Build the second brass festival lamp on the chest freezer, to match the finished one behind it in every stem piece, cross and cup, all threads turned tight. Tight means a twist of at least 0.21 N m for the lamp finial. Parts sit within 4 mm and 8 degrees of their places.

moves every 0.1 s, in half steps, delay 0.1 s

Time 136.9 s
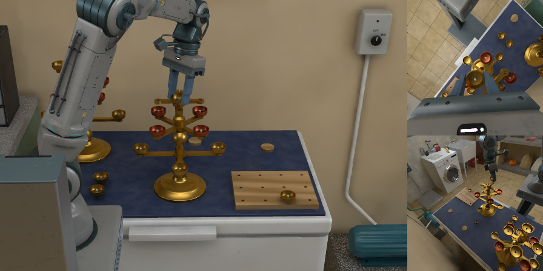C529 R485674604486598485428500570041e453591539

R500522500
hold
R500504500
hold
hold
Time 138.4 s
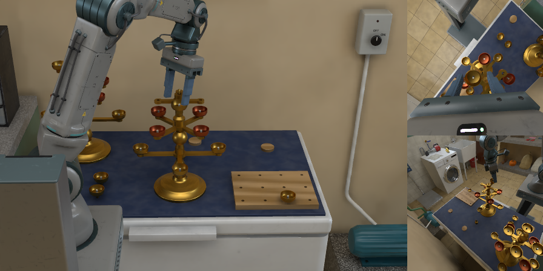C529 R482672605485598485428500570055e451590539

R395526502503502497500
R405556501503504497500
R417574501
R425586501501502499500e504502510
R432592500e520506517
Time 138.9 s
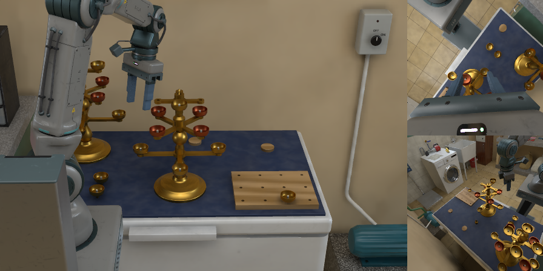C529 R457680606487598487429501571055e438586538

R439596498e530512527
R441598500e537518540
R445600501e544524553
R450602501
R453604501500498503500
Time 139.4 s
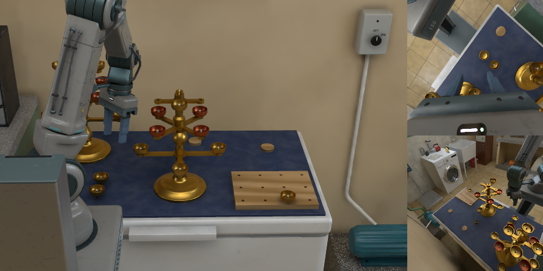C529 R440706606488598487430501571055e447590547

R455602503
R460594503499498501500
R467580501499498501500
R477556500499498501500
R489530500
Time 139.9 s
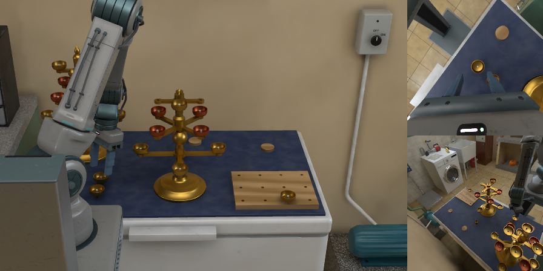C529 R430731606486598485429500570055e454602568

R496512501
hold
R500500500
hold
hold
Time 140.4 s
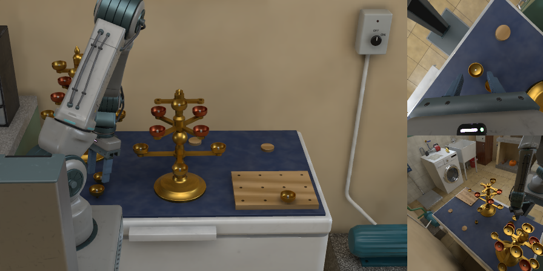C529 R428735607486598485428500570055e454604572

hold
R499514499
R494528497e510520521
R492542494e508528531
R490548493
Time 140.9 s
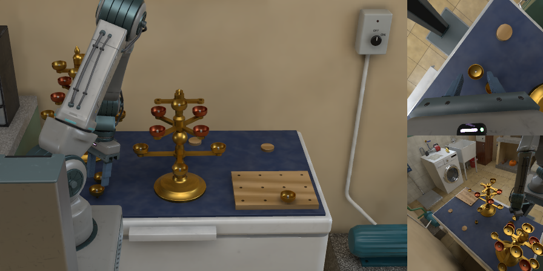C529 R427739606486598485428500570055e455606574

R492542491
R494530494
R499516496
hold
hold
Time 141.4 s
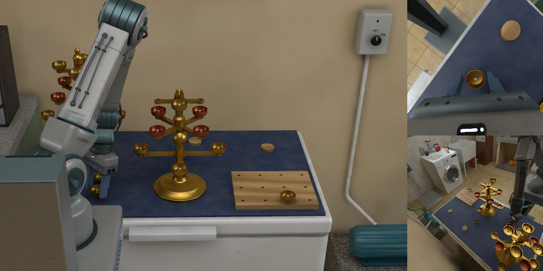C529 R426747605486598485428500570055e455611581

hold
R500500500500500500460
R500500500500500500460
R500500500500500500460
R500500500500500500490
R500488500500500500490
R500470500500500500490
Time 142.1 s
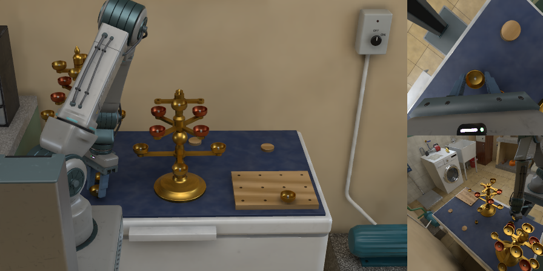C529 R426747605486598485428500570043e455611581

R501444501
R504420501
R507402504
R513396507
R520394509e485454419
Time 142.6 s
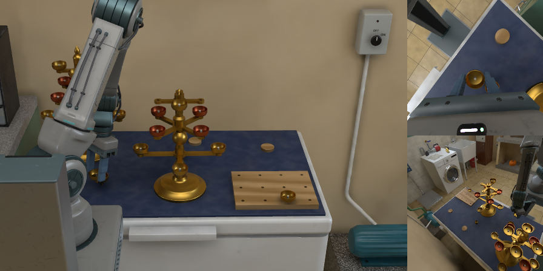C529 R427731605486598486428500570043e453601568

R527396513
R535398516
R540400520
R548404523
R556410526
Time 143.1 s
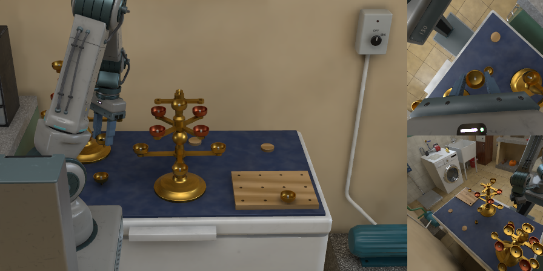C529 R434704608486598485428500570043e446591549

R562416529
R568422531e514502492
R573426531500502500500
R579428531
R578430530
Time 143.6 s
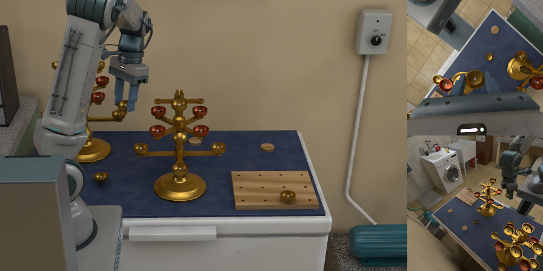C529 R450682616486598485429500570043e447590545

R578432524499502501500
R576444517
R569466510500498500500
R551486506
R528494503
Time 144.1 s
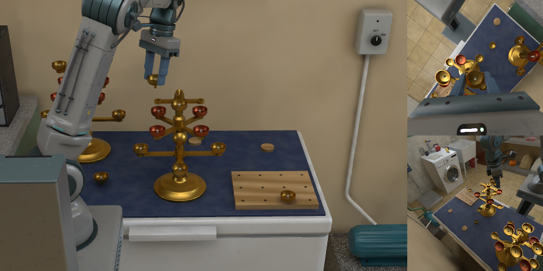C529 R470667621485598485429500570043e454593547

R513498501
R503500500
hold
hold
hold
hold
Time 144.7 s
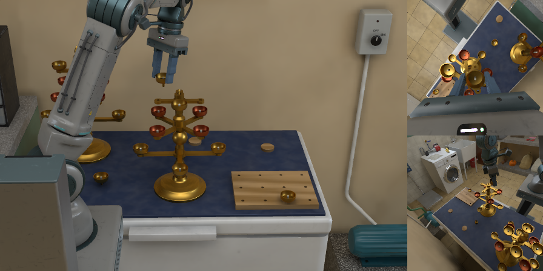C529 R474666621485598485429500570043e456594548

R493508493
R485518487e497496489
R480528483
R485536484
R490534490
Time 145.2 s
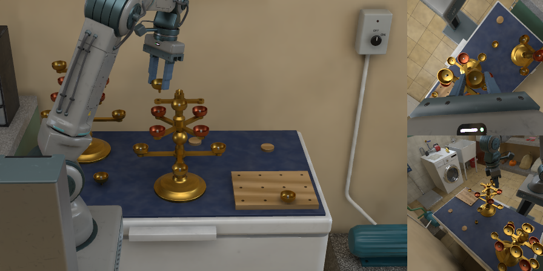C529 R471671619485598485429500570043e455593546

R496530496
R500524500
R500520500
R500512500
hold
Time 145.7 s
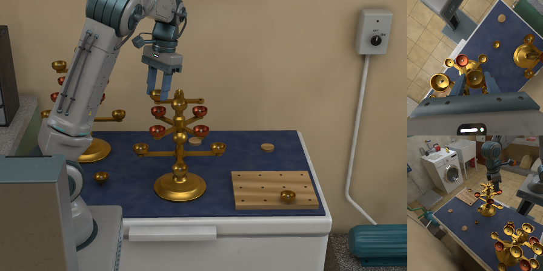C529 R470678618485598485429500570043e455593547

hold
R500500500500498500512
hold
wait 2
R500498500
R500482503500502500500
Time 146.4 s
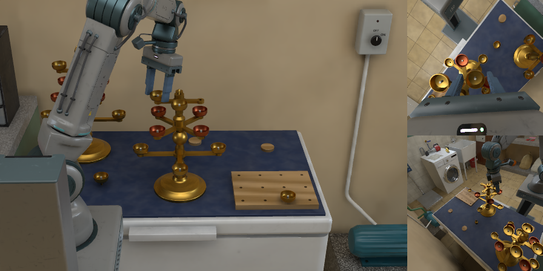C529 R470678618485598485428500569055e456593547

R494464506500504500500
R465456507500512500500
R429462505500520500500
R408492504500528500500
R405526504499530501500
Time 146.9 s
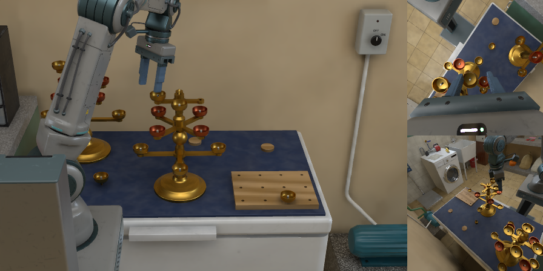C529 R463670619484598486434500575055e450591545

R419558504499528501500e487496504
R434578504500526500500e501502513
R446592503500522500500e511508523
R453598504500518500500e517516531
R463600505500516500500e524520538
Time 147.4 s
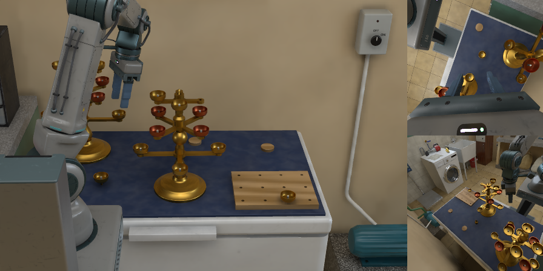C529 R443685620481598490454500589055e446590547

R467602504501514499500e527524544
R470602504501512499500
R473602504500512500500
R473602504501512501500
R473602504503510500500
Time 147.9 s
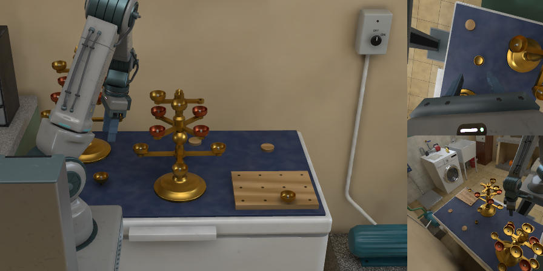C529 R434713622481598492466501594055e453597561

R479590504501508499500
R483574503500506500500
R490548501
R496526501
R499508501
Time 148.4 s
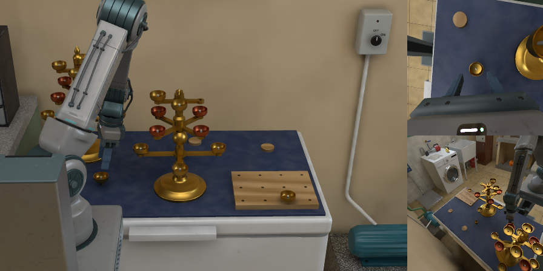C529 R429734623480598494472500596055e455607575

hold
hold
hold
hold
R494514500e504510510
R492530500e504518521
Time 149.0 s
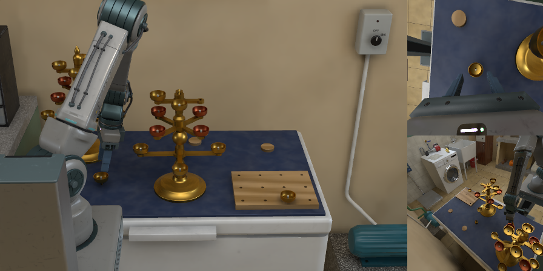C529 R429735623480598494472500596055e455608576

R489544500e501524530
R490548499e498526533
R492540497e498524527
R494530497e498518521
R496516499e499508510
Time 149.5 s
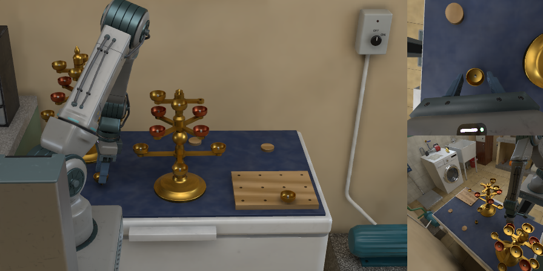C529 R427746623480598494472500596055e456614583

Re499502504
hold
hold
R500500500500502500460
R500500500500502500460
R500498500500500500460
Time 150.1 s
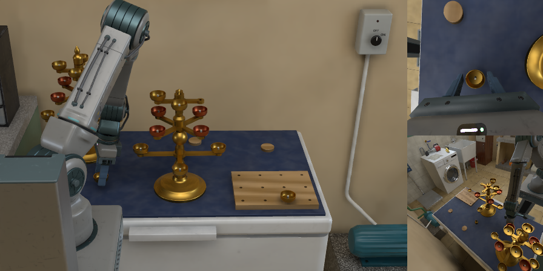C529 R426747622480598494473500596055e455615584

R500498500500500500490
R500496500500500500490
R500480500500500500490
R501458501
R503430500
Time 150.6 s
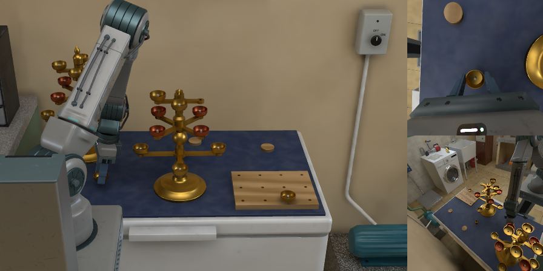C529 R426746622480598494473500596043e455614583

R504406501500498500500e495448438
R508394503e492446429
R513392504500496500500e488450431
R517392506500494500500e483456435
R523392509500492500500e482462439
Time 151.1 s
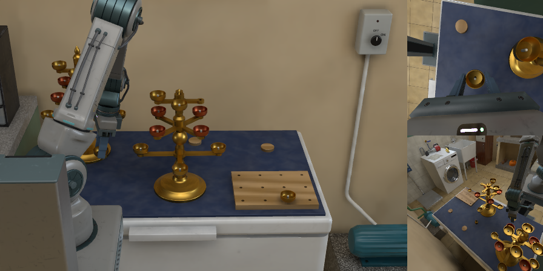C529 R428722623480598494472500596043e453601567

R531396509499492501500e483470446
R537398511499490501500e486478455
R547402516499488501500e492484466
R555406516500484500500e499490476
R565412520500484500500
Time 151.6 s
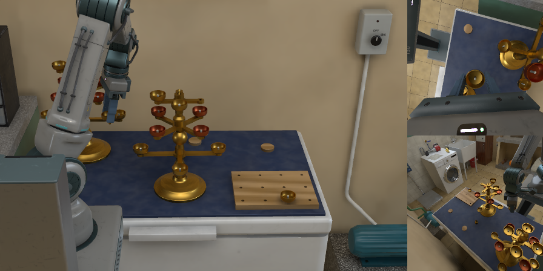C529 R436695625481598493463500593043e449593554

R572420522500482500500
R582430523499480501500
R590440526499478501500
R597452527500478500500
R600462527500480500500e551532526
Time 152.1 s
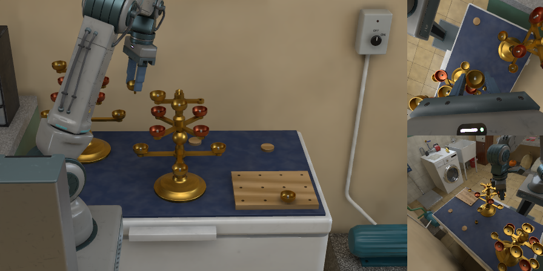C529 R456674631481598489448500585043e453595553

R603472522500478500500e554538529
R605480517499478499500e552542530
R590488512499480499500
R569490507500482500500
R541494504501488499500
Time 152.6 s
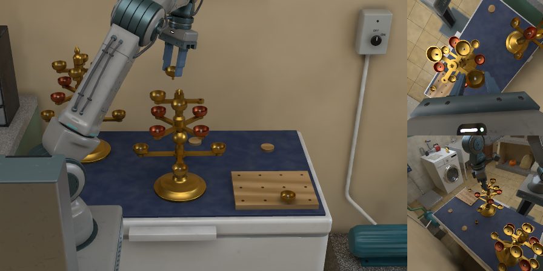C529 R482667636484598485433500574043e466604561

R521496502501494499500
hold
hold
R500500500
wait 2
R493508493
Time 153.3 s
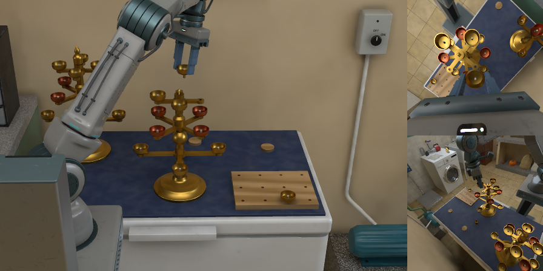C529 R488666636485598485428500570043e469607562

R486518486
R482528482
R483534486
R492536491
R497530497
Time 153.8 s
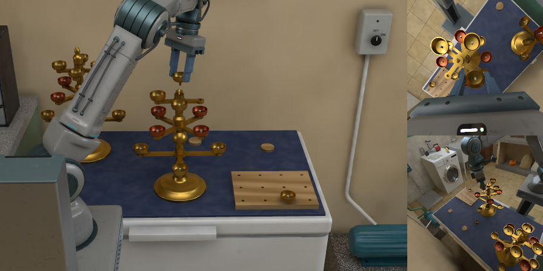C529 R484671633485598485428500570043e467604559

R500524500
R500520500
R500512500
hold
hold
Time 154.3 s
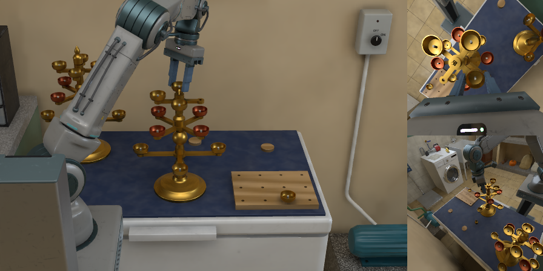C529 R484678633485598485428500570043e468605559

R500500500500500500512
hold
hold
hold
R500496500
R504480501
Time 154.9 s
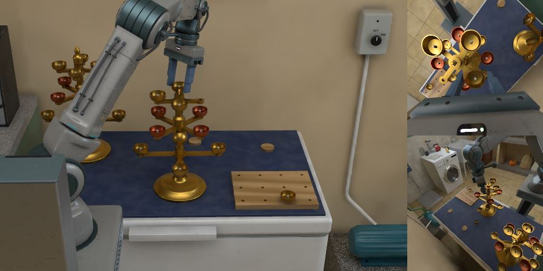C529 R484678633485598485428500570055e468605559

R513464504500502500500
R538460499501512499500
R565468492501520499500e520510492
R586494482503528497500e531516489
R595524476501530496500e535520490
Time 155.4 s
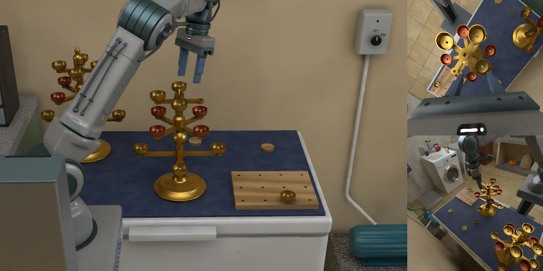C529 R494670632485598487436500577055e469605559

R593546475500528497500
R589558476500524500500
R585566475500522500500
R578570474500520500500
R574572472500518500500
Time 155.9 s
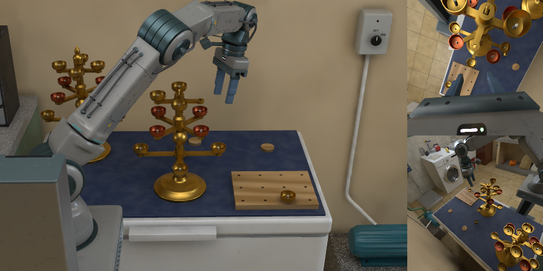C529 R518683626483598491455500590055e480613558

R572576471500516500500
R571576466500516500500e545544489
R569576462500518500500
R568576461500518500500
R568576461500518500500
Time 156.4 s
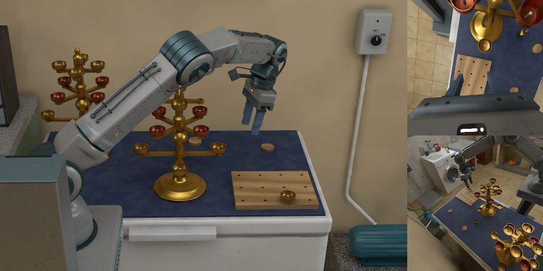C529 R537703617481598494470500595055e491624556

R568576461500520500500
R568574458500520500500
R567574456500520500500
R565572458500520500500
R560566461500518500500
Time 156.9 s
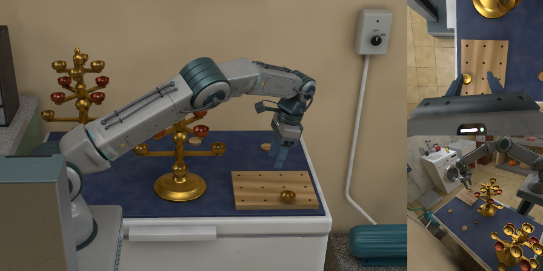C529 R555723606479598497488500599055e501639554

R551556466500516500500
R535538476500512497500
R521522485500508497500
R507508493
hold
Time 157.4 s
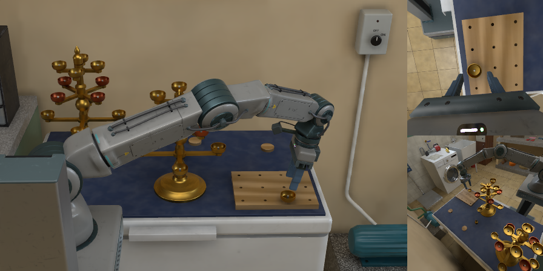C529 R565734599480598500499500600055e507651553

hold
R500500500
hold
hold
hold
R497512500
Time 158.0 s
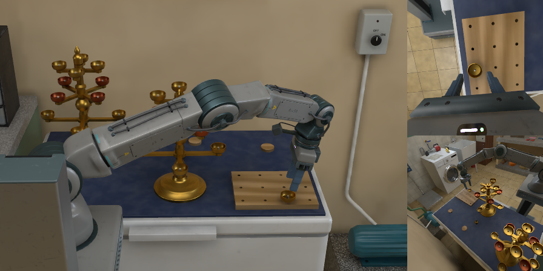C529 R565734599480598500499500600055e507651553

R496528499e507514493
R493544499
R492548497
R490544499
R492530500
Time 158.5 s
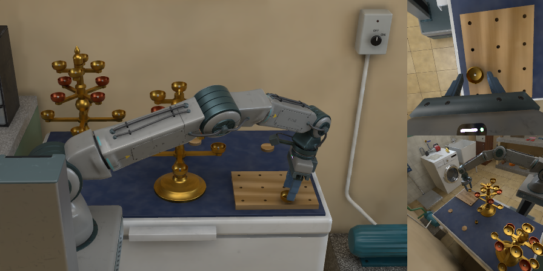C529 R563743599480598499499500600055e508654552

R497516500
hold
hold
hold
R499498501500500500460
R499498501500500500460
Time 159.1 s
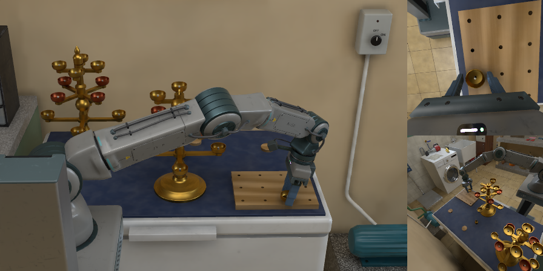C529 R563746599480598500499500600055e508656552

R500500500500500500460
hold
R499490499
R499472499
R490452504500502500500
R473436510501506501500
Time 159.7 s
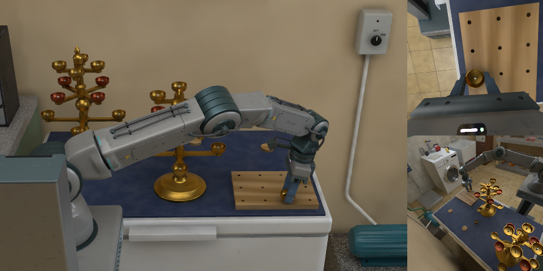C529 R562744599480598500499500600041e508654551

R453424515501510501500
R443416517499512501500
R438414519499514501500
R435414522500516500500e459418487
R435414522500516500500e458424486
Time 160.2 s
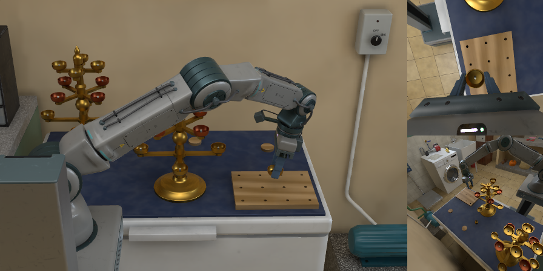C529 R551725603480598501508500600041e501634549

R435412519499516501500
R435414522499516501500
R433416524500516500500
R432416522501516501500
R433414521500518503500
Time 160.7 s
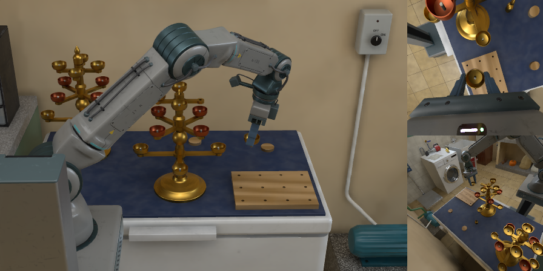C529 R534702609481598504523500597041e487615547

R433416521499518501500
R433416521500518500500e443452488
R432416522500518500500
R433418521500520500500
R438426519499518501500
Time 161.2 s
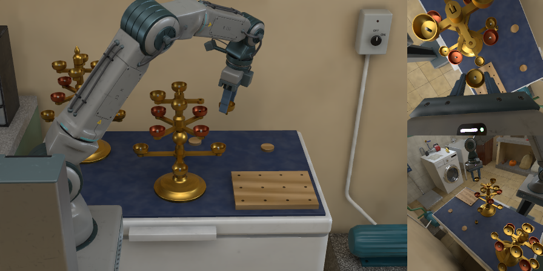C529 R516680614481598508539500592041e472601545

R448438515499514501500
R465456510501508501500
R482476507501504501500
R492490503
hold
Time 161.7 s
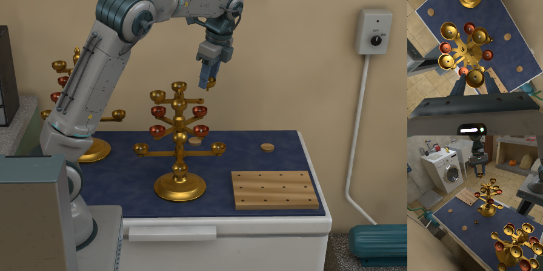C529 R504666618482598510548500588041e461595544

hold
hold
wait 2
R490508504
R483518508
R477528511
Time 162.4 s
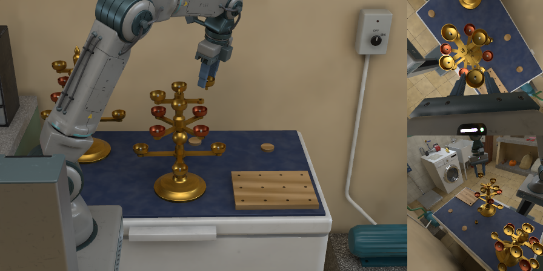C529 R503666618481598510549500587041e461595544

R480536511
R489534506
R496530501
R500524500
R500520500e510504499
